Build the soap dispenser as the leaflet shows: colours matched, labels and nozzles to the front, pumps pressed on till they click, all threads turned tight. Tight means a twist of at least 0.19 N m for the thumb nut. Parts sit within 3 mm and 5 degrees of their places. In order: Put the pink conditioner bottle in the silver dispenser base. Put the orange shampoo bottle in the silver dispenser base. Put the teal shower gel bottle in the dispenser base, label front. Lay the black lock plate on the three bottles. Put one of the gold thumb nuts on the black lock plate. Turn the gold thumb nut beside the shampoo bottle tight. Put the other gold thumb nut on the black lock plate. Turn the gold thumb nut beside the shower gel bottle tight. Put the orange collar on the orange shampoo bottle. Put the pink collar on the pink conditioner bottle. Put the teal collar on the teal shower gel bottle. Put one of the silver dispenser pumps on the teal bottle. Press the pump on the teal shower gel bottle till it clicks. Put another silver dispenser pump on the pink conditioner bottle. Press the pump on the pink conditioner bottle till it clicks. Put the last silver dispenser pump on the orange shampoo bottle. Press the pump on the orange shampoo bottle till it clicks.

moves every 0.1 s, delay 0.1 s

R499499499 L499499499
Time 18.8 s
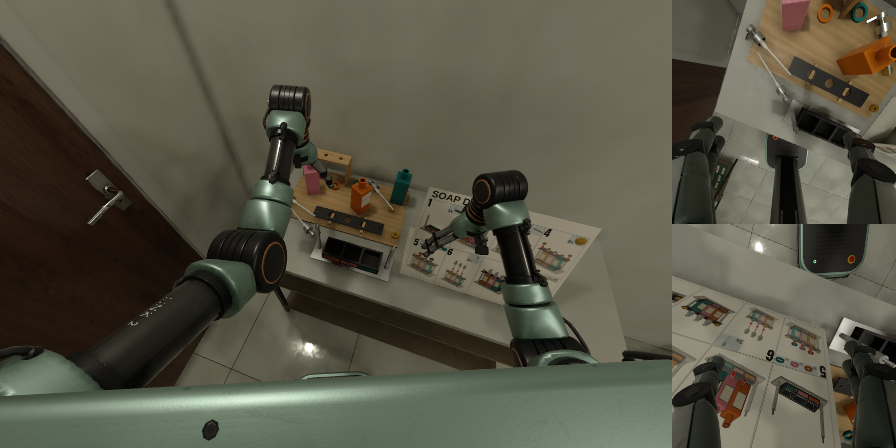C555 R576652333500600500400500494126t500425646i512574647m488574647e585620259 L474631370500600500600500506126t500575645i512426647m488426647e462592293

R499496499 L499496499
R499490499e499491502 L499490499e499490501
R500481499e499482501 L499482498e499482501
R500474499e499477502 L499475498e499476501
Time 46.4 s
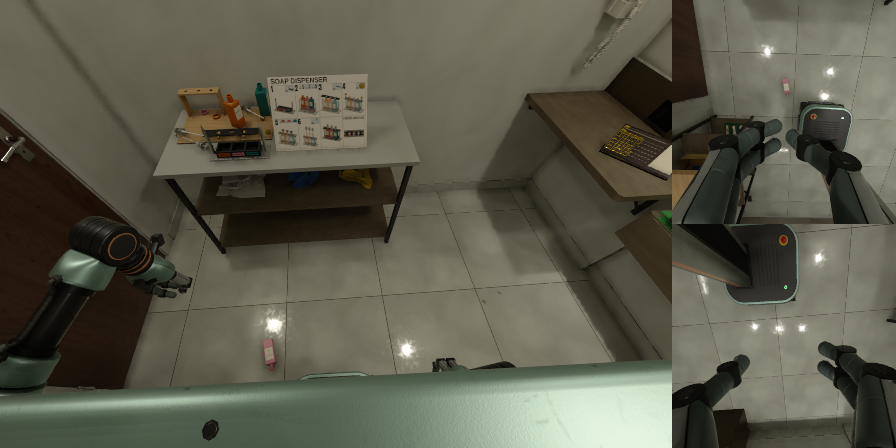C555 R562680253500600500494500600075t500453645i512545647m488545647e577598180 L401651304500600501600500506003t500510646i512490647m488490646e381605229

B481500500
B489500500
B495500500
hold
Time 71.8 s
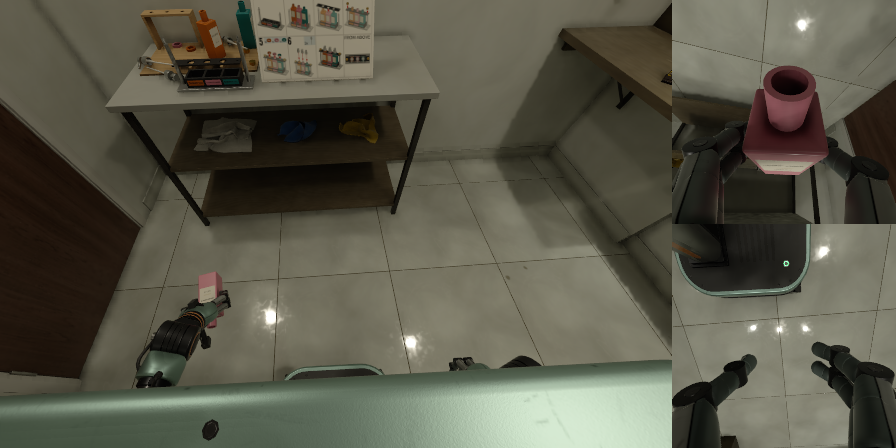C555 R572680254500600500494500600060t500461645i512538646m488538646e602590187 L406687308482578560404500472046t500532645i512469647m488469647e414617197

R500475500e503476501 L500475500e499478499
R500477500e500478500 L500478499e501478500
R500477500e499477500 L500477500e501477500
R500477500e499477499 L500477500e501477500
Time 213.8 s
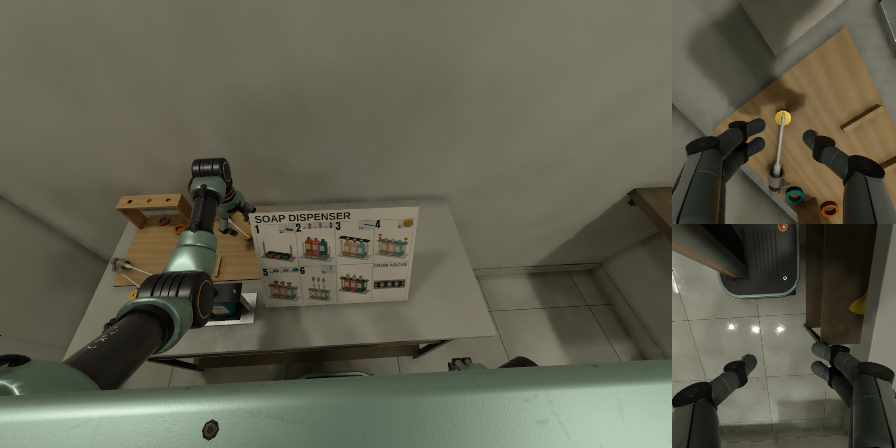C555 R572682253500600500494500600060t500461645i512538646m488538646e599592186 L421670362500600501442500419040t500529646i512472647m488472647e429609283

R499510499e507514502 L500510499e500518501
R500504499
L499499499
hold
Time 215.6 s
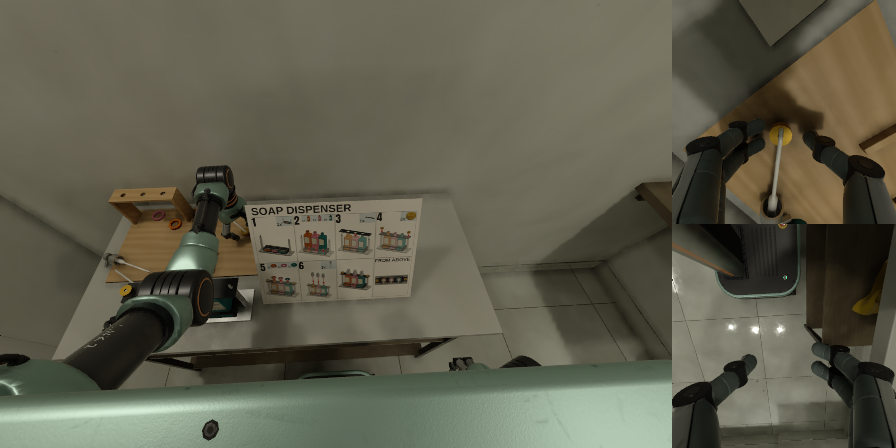C555 R572680253500600500494500600060t500461645i512538646m488538646e601591186 L421677362500600500442500419040t500529646i512472647m488472647e429609283

hold
hold
Lt500494500i500505500m500505500
hold
Lt500494500i500505500m500505500
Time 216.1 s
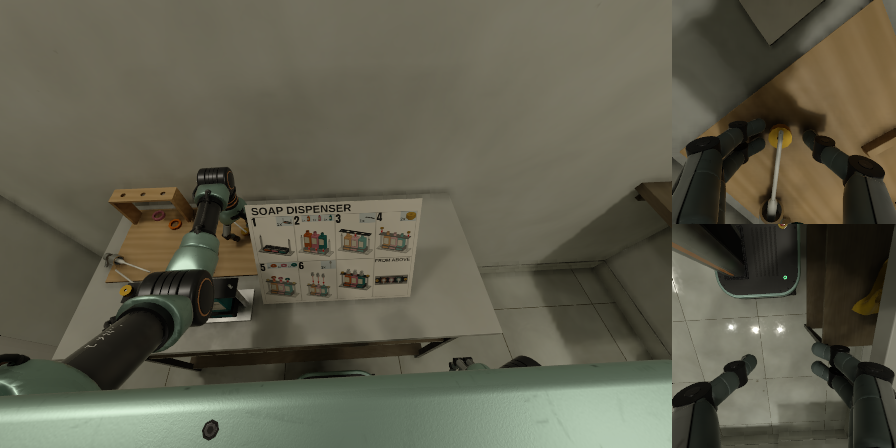C555 R572680253500600500494500600060t500461645i512538646m488538646e601591186 L421678362500600500442500419039t500528646i512473647m488472647e429609283

Lt500494500i500505500m500505500
Lt500494500i500505500m500505500
Lt500494500i500505500m500505500
Lt500494500i500505500m500506500
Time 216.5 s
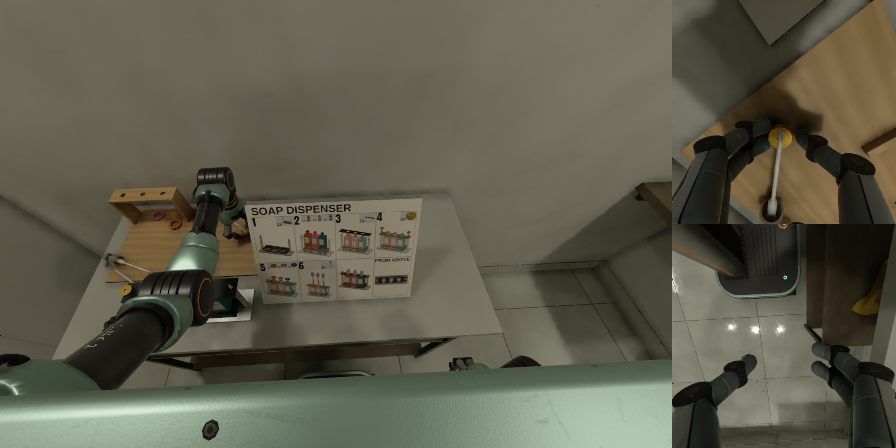C555 R572680253500600500494500600060t500461645i512538646m488538646e601591186 L421678362500600500442500419024t500520646i512479647m488479647e429609283

Lt500494500i500505500m500506500
Lt500498500i500501500m500501500
Lt500494497i500504498m500504498
Lt500489495i500508497m500508497
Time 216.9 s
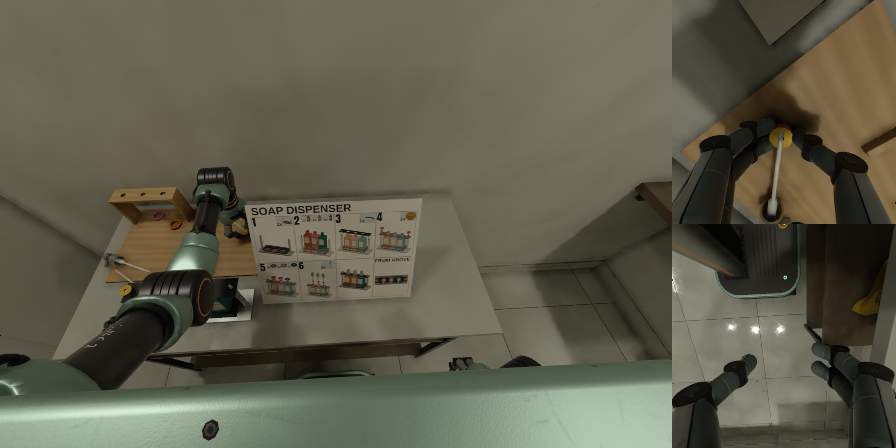C555 R572680253500600500494500600060t500461645i512538646m488538646e601591186 L421678362500600500442500419018t500517647i512482647m488482648e429609283

Lt500486494i500511496m500511496
Lm500511496
Lm500512496
hold
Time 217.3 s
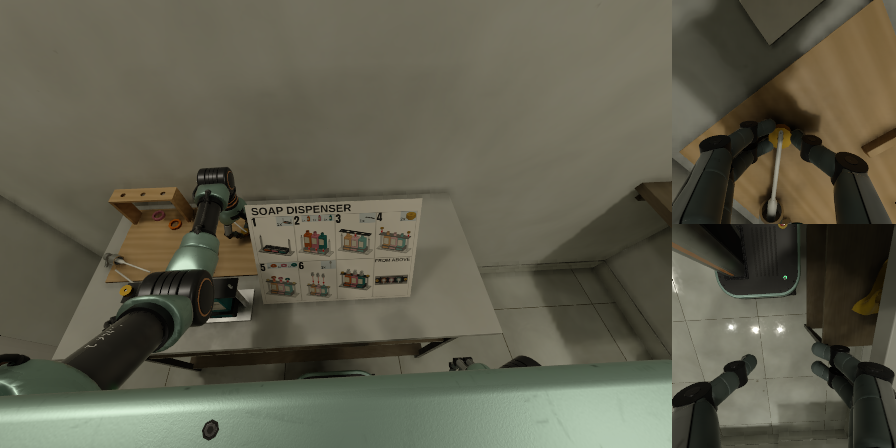C555 R572680253500600500494500600060t500461645i512538646m488538646e601591186 L421678362500600500442500419015t500515645i512483646m488482647e429609283

hold
L501499499
L502499497
L505499495
L507499493
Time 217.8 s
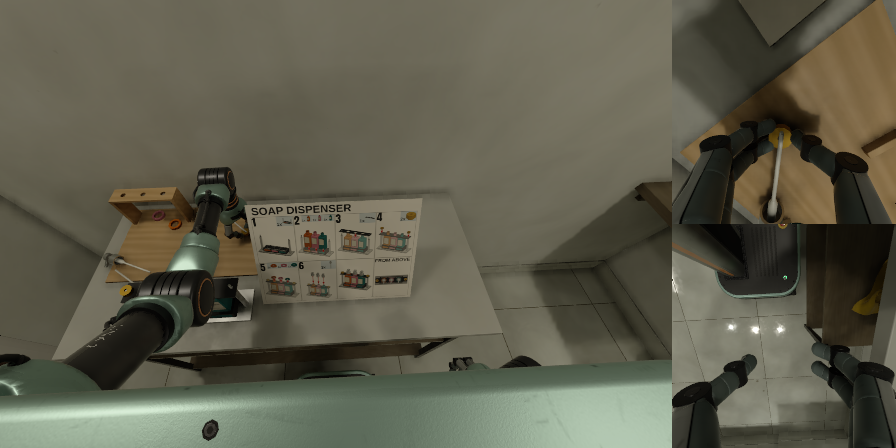C555 R572680253500600500494500600060t500461645i512538646m488538646e601591186 L422678361500600500442500419015t500515645i512483646m488482647e429609283

L509499491
L509498491
L509496491
L508492491
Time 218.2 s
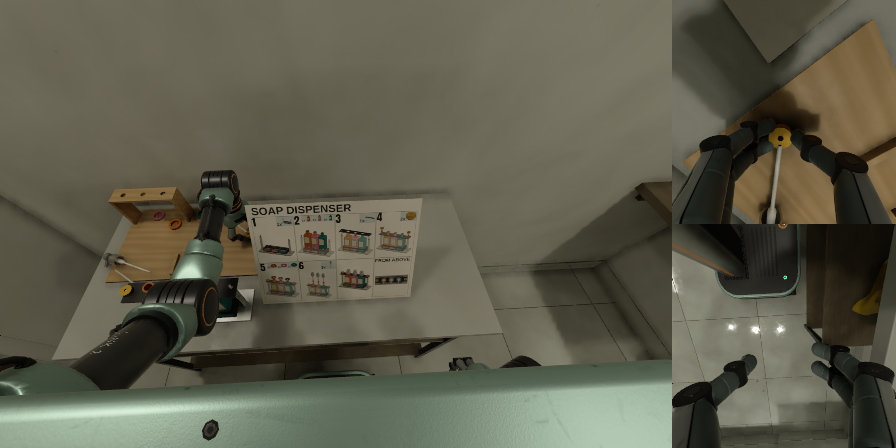C555 R572680253500600500494500600060t500461645i512538646m488538646e601591186 L425677359500600500442500419015t500515645i512483646m488482647e431612280

L506485493
L504478496
L502479499
L500487499
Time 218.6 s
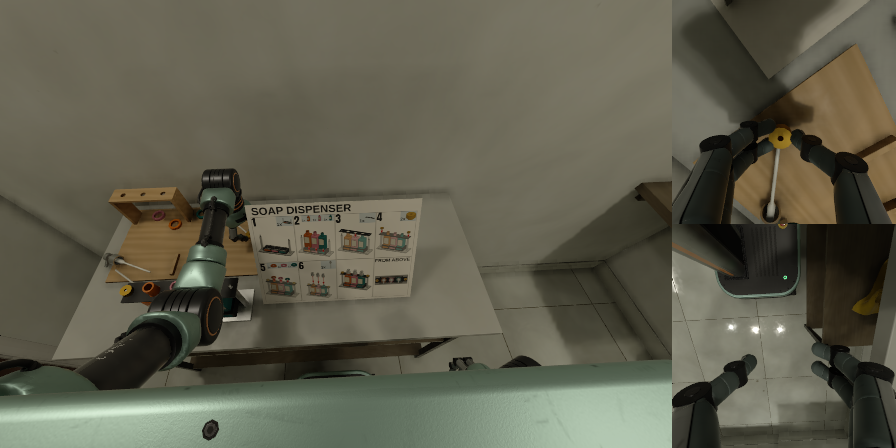C555 R572680253500600500494500600060t500461645i512538646m488538646e601591186 L428672356500600500442500419015t500515645i512483646m488482647e433614277

L499493499
hold
hold
L500499499
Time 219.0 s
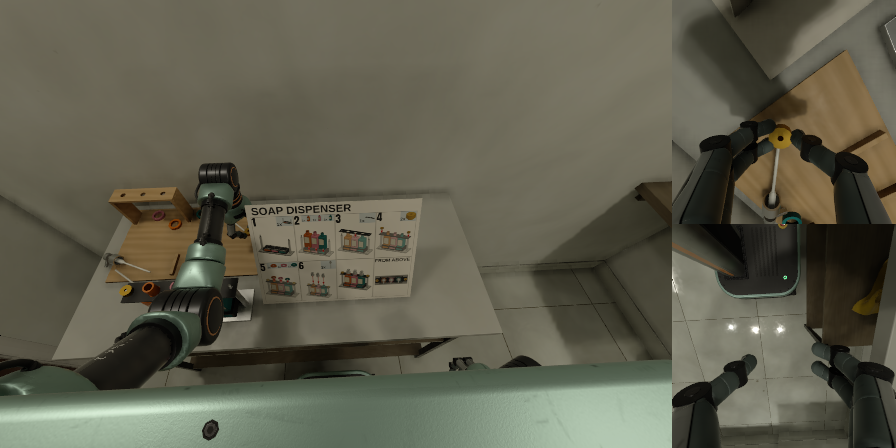C555 R572680253500600500494500600060t500461645i512538646m488538646e601591186 L428669356500600500442500419015t500515645i512483646m488482647e433614277

L499499499
L495496496501499500500
L487491491501496500500
L475484484502492500500
L465478478503489501500
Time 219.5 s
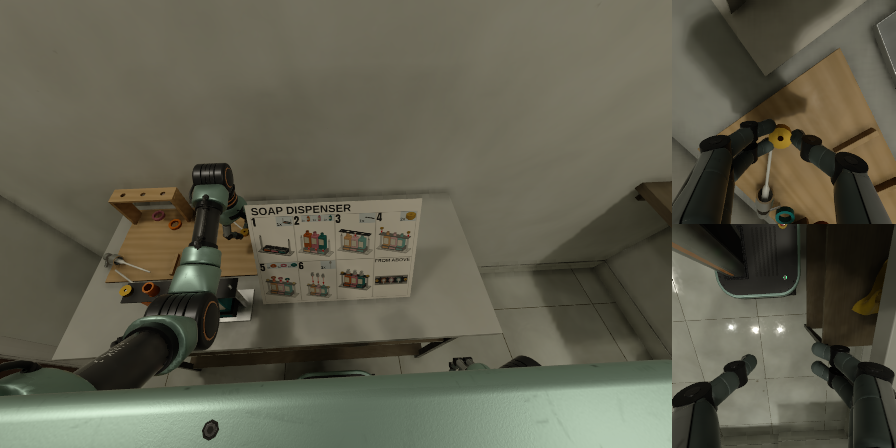C555 R572680253500600500494500600060t500461645i512538646m488538646e601591186 L424666354500600501445501417015t500515645i512483646m488482647e431615275

L459474473504488501500
L458472471504487500500
L460471467503486500500
L465470463501485500500
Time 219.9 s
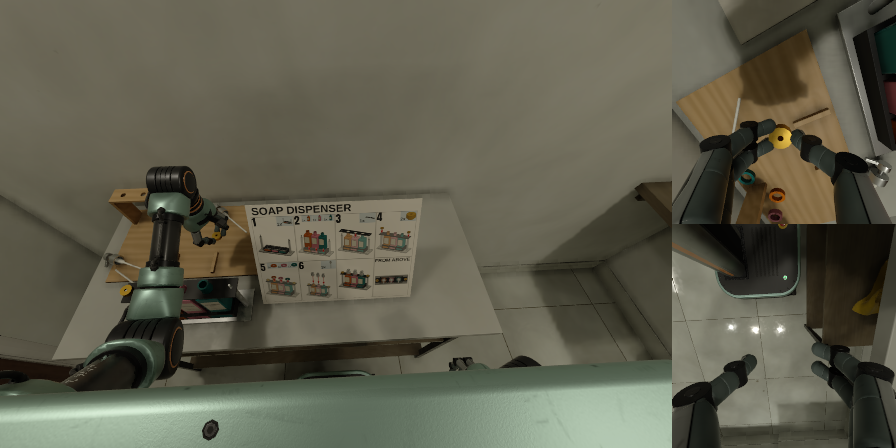C555 R572680253500600500494500600060t500461645i512538646m488538646e601591186 L408656344498600506460505408015t500515645i512483646m488482647e417618265

L473469457500485500500
L481469453499485499500
L491471451497485498500
L496471450496486498500
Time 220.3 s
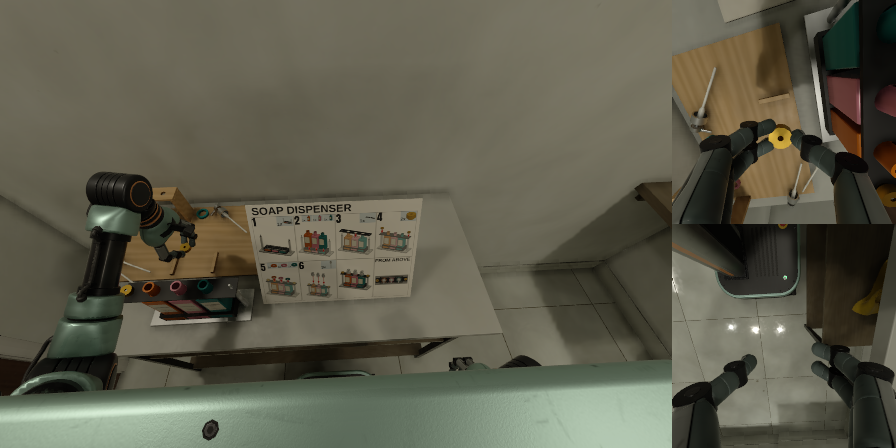C555 R572680254500600500494500600060t500461645i512538646m488538646e601591186 L398644326497600506480506402015t500515645i512483646m488483647e397615250

L499475453496488498500
L500478459497489498500
L500482466497490498500
L500485474497493498500
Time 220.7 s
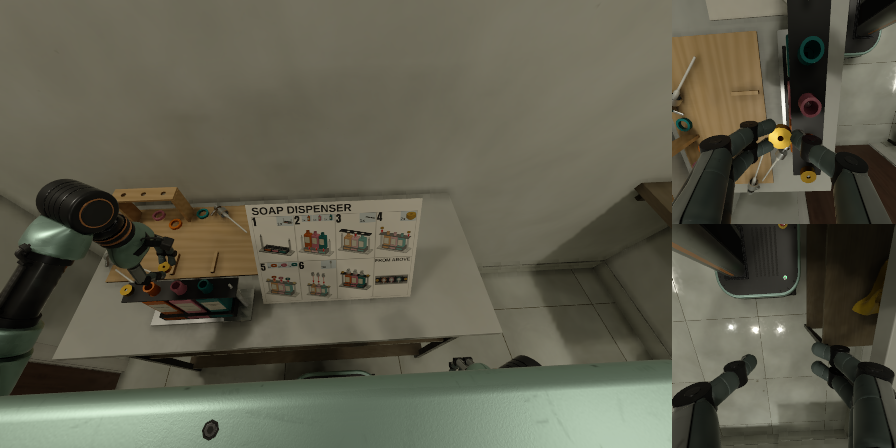C555 R572680254500600500494500600060t500461645i512538646m488538646e601591187 L398634308498600502497502400015t500515645i512483646m488483647e377600236

L501490483498495498500
hold
hold
hold
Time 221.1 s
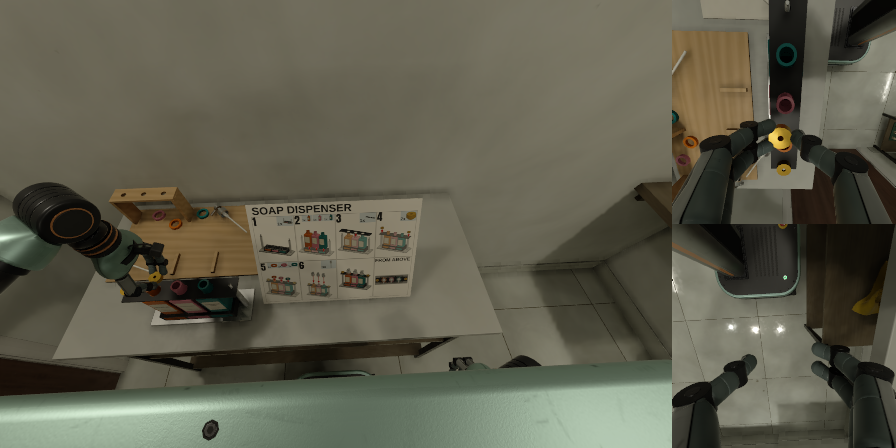C555 R572680254500600500494500600060t500461645i512538646m488538646e601591187 L398631302500600500503500400015t500515645i512483646m488483647e365582232

hold
B500497500
B499486500
B498469500
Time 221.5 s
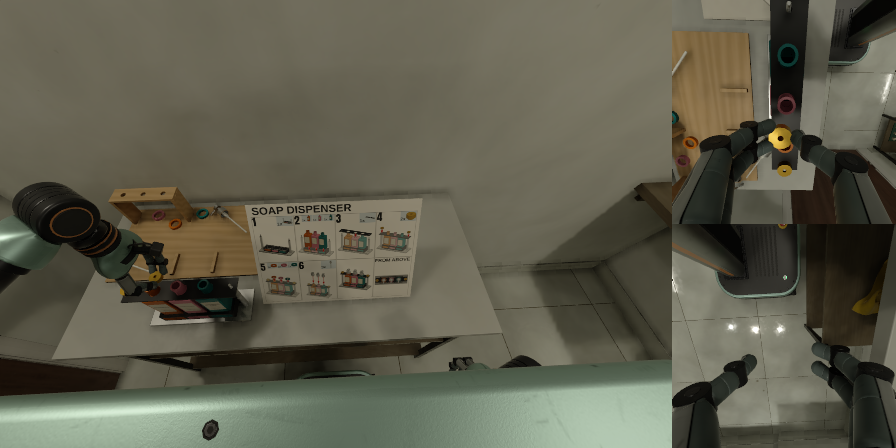C555 R572680254501600500494500600060t500461645i512538646m488538646e602591186 L399631303500600500503500400015t500515645i512483646m488483647e365582231

B498454500
B497446500
B497446500
B497451501
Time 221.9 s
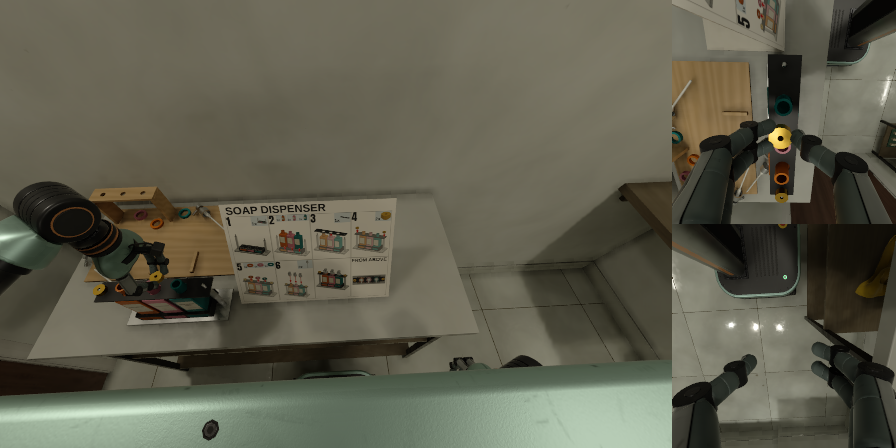C555 R572680254500600500494500600060t500461645i512538646m488538646e599590187 L399631302500600500503500400015t500515645i512483646m488483647e362583232

B499463501
B499482500
hold
hold
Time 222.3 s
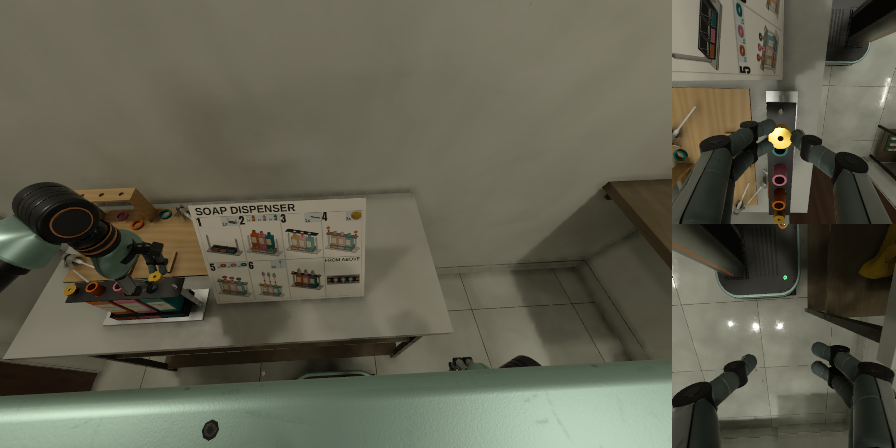C555 R571680254500600500494500600060t500461645i512538646m488538646e599591186 L397631303499600500503500400015t500515645i512483646m488483647e362582231

hold
hold
hold
hold
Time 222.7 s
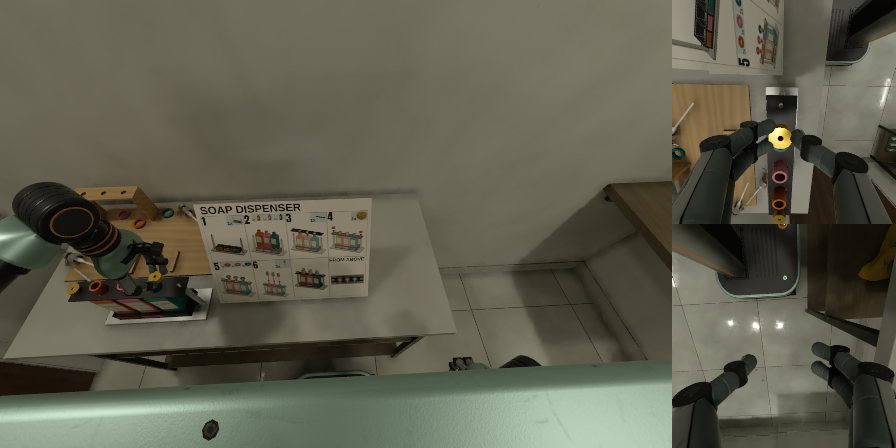C555 R572680254501600500494500600060t500461645i512538646m488538646e602591186 L399631303500600500503500400015t500515645i512483646m488483647e366582232

hold
hold
hold
hold
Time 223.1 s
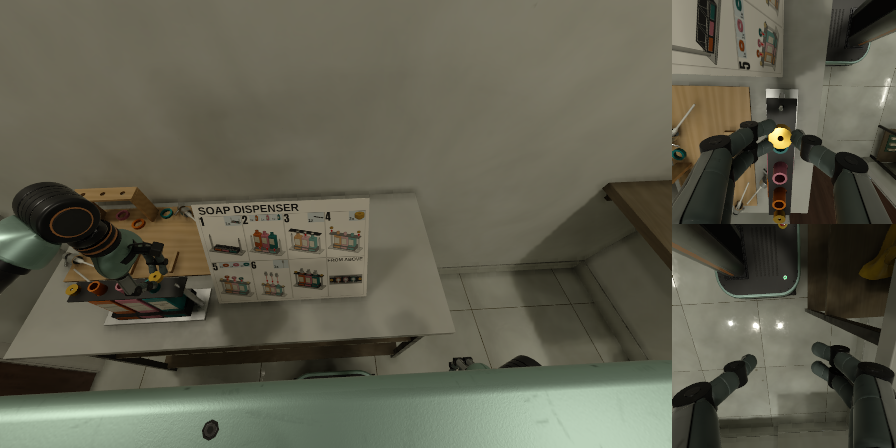C555 R572680254500600500494500600060t500461645i512538646m488538646e601591187 L398631303500600500503500400015t500515645i512483646m488483647e365582231

L500510499
L499519499
L499516499
hold
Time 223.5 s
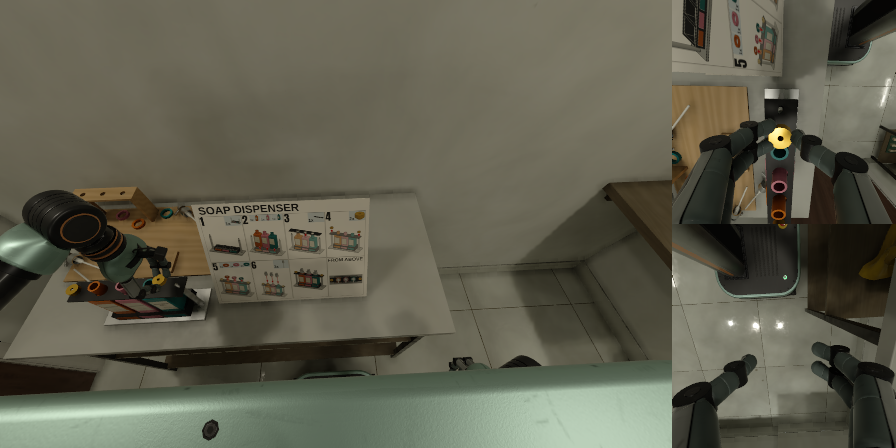C555 R572680254500600500494500600060t500461645i512538646m488538646e601591186 L398636302500600500503500400015t500515645i512483646m488483647e367585230

hold
hold
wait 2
L503500500
L506501501
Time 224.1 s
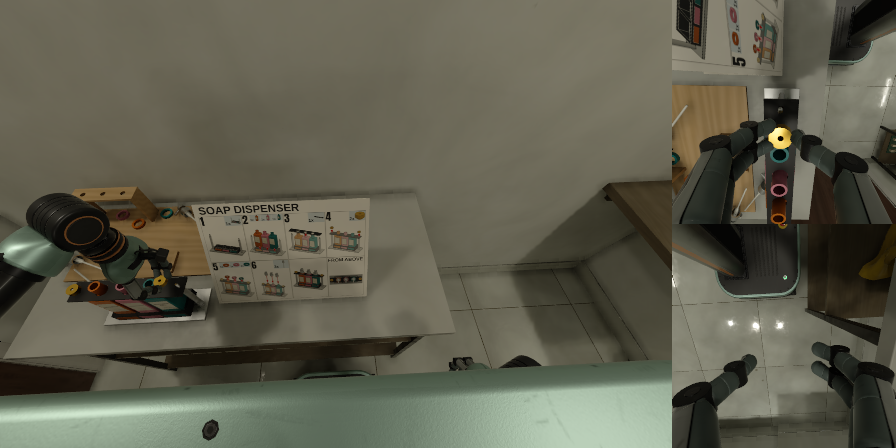C555 R572680254500600500494500600060t500461645i512538646m488538646e601591186 L398637302500600500503500400015t500515645i512483646m488483647e367587230

L511502501
L514502501
L512504501
L506504500
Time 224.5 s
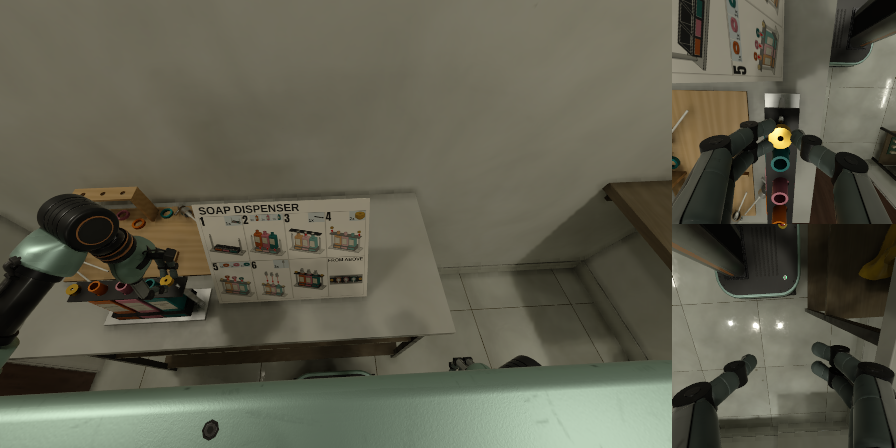C555 R572680254500600500494500600060t500461645i512538646m488538646e601591186 L402638303500600500503500400015t500515645i512483646m488483647e373596231

L502503499
hold
hold
L500499500
